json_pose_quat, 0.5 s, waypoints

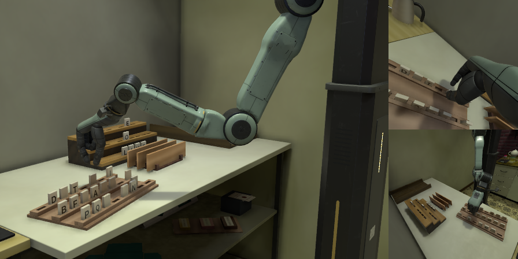R 570 360 114, 5 0 -100, 99 12 5, 7, tips 19 37 149, 21 75 150, 8 53 90, -13 48 79. Base. Camera -456 1198 477, 59 -78 -20, -80 -60 1
{"arm": {"position": [0.570, 0.360, 0.114], "rotation": [0.017, 0.663, 0.748, 0.015], "gripper": 0.007, "thumb": [0.019, 0.037, 0.149], "index": [0.021, 0.075, 0.150], "middle": [0.008, 0.053, 0.090], "ring": [-0.013, 0.048, 0.079]}, "base": [0.000, 0.000, 0.000]}

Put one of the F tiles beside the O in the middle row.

{"arm": {"position": [0.490, 0.482, 0.083], "rotation": [0.016, 0.647, 0.763, 0.019], "thumb": [0.019, 0.038, 0.149], "middle": [0.008, 0.052, 0.090], "ring": [-0.013, 0.048, 0.080]}}
